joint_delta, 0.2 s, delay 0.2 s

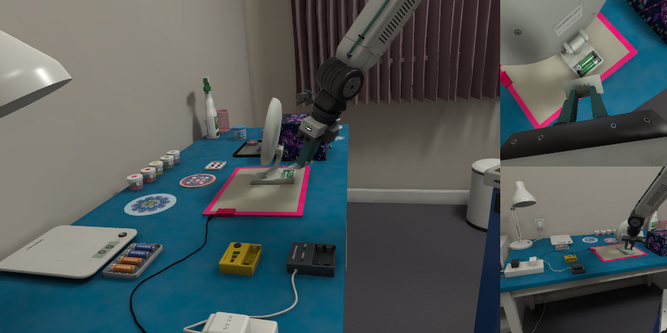R joints -53 35 108 -43 19 72, 670 466 82, 41 17 -90, 36 -93 -1, 23. Camera -26 1000 364, 84 -45 -32, -50 -86 -9

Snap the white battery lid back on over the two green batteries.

R559502498757421044478
